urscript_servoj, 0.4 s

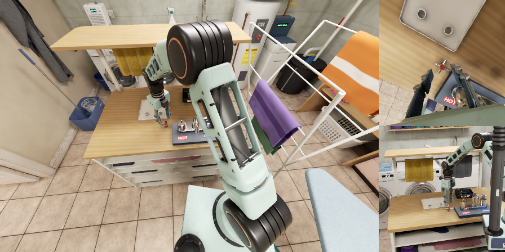R joints -39 41 3 87 -3 52 -15, 452 366 76, 0 0 -100, 85 -53 0, 56. Torso joints 369. Camera -6 146 647, 60 9 -80, 15 -99 0
servoj([-0.6786, 0.7122, 0.0550, 1.5187, -0.0510, 0.9134, -0.2586])
rq_move(152)
set_torso([0.369])

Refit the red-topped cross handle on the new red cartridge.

servoj([-0.6780, 0.7244, 0.0522, 1.5306, -0.0492, 0.8863, -0.2488])
